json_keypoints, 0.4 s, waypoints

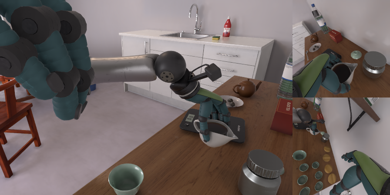R 595 0 361, 0 0 -100, 91 42 0, 96, tips 15 -12 123, 21 106 124, 4 106 125, -13 107 122, -28 104 102. L 770 396 107, 28 -19 -94, -57 -82 0, 67, tips 16 -7 125, 21 -88 125, 4 -89 125, -13 -84 122, -28 -84 109. Camera 733 -75 408, -29 86 -42, 95 32 0
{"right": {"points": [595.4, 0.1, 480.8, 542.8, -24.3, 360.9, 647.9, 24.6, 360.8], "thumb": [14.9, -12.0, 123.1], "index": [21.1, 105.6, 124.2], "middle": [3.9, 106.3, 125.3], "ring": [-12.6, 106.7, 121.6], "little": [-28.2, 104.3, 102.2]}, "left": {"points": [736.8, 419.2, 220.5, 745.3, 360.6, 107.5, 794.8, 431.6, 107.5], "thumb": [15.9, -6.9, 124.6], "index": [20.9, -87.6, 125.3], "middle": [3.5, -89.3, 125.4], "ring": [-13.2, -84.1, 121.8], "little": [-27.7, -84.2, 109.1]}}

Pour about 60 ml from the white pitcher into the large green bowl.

{"right": {"points": [595.3, 0.0, 481.0, 542.6, -24.4, 361.0, 647.8, 24.5, 360.9]}, "left": {"points": [733.3, 417.9, 221.5, 745.7, 365.3, 108.5, 787.1, 423.7, 108.5], "thumb": [16.7, -36.7, 120.5], "index": [20.2, -71.0, 124.4], "middle": [4.1, -78.7, 124.4], "ring": [-12.3, -80.6, 121.5], "little": [-27.7, -84.3, 109.1]}}
